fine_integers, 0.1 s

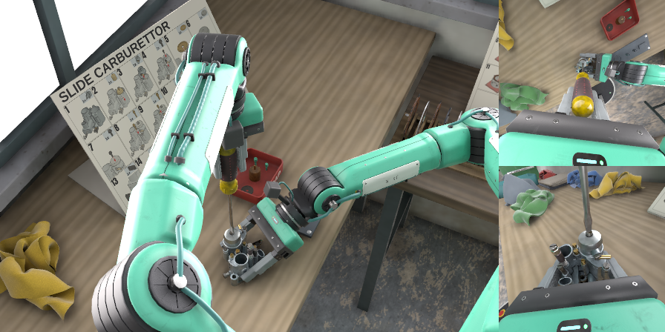R 558 -61 20, 34 81 -47, 92 -39 0, 75. L 573 -66 281, -9 5 -99, -53 -85 1, 31. Base. Camera 139 433 1053, 40 -51 -76, -79 -61 -1
55842,-6132,1955,-19102,-12654,-11439,7520,57273,-6583,28137,-29967,8603,1536,3073,0,0,0

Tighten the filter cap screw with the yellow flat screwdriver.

55877,-6146,1885,-19117,-12772,-11529,6518,57299,-6597,27866,-29909,8603,1531,0,-7,17,2
